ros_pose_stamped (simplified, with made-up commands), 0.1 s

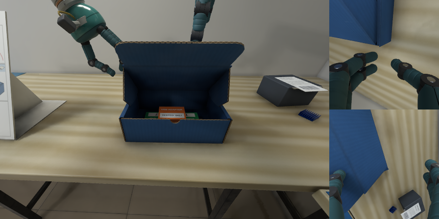R 506 -69 1035, 31 0 -95, 92 -25 30, 126, tips 0 -74 146, 12 74 147, -12 74 146. L 566 138 937, 0 -45 -89, 3 89 -45, 21, tips 0 20 146, 12 -19 147, -12 -19 147. Base. Head 0 34. Camera 197 0 1046, 82 0 -57, 0 -100 0
right_pose: {position: {x: 0.5055, y: -0.0694, z: 1.0351}, orientation: {x: 0.780, y: 0.606, z: 0.125, w: 0.094}}
right_gripper: {position: 0.1261}
right_thumb: {thumb_x: 0.0000, thumb_y: -0.0741, thumb_z: 0.1460}
right_index: {index_x: 0.0115, index_y: 0.0738, index_z: 0.1467}
right_middle: {middle_x: -0.0115, middle_y: 0.0741, middle_z: 0.1463}
left_pose: {position: {x: 0.5658, y: 0.1381, z: 0.9371}, orientation: {x: 0.014, y: 0.973, z: -0.232, w: 0.003}}
left_gripper: {position: 0.0214}
left_thumb: {thumb_x: 0.0000, thumb_y: 0.0198, thumb_z: 0.1456}
left_index: {index_x: 0.0115, index_y: -0.0185, index_z: 0.1470}
left_middle: {middle_x: -0.0115, middle_y: -0.0189, middle_z: 0.1469}
base: {forward: 0.0000, left: 0.0000, turn_left: 0.000}
head: {pan: 0.001, tilt: 0.601}

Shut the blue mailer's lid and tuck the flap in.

right_pose: {position: {x: 0.4752, y: -0.0668, z: 1.0039}, orientation: {x: 0.780, y: 0.606, z: 0.127, w: 0.096}}
right_thumb: {thumb_x: 0.0000, thumb_y: -0.0747, thumb_z: 0.1455}
right_index: {index_x: 0.0115, index_y: 0.0737, index_z: 0.1467}
right_middle: {middle_x: -0.0115, middle_y: 0.0740, middle_z: 0.1464}
left_pose: {position: {x: 0.5813, y: 0.1020, z: 0.9170}, orientation: {x: 0.010, y: 0.958, z: -0.286, w: -0.003}}
left_gripper: {position: 0.0217}
left_thumb: {thumb_x: 0.0000, thumb_y: 0.0198, thumb_z: 0.1457}
left_index: {index_x: 0.0115, index_y: -0.0192, index_z: 0.1469}
left_middle: {middle_x: -0.0115, middle_y: -0.0185, middle_z: 0.1468}
base: {forward: 0.0001, left: 0.0001, turn_left: 0.000}
head: {pan: 0.004, tilt: 0.601}
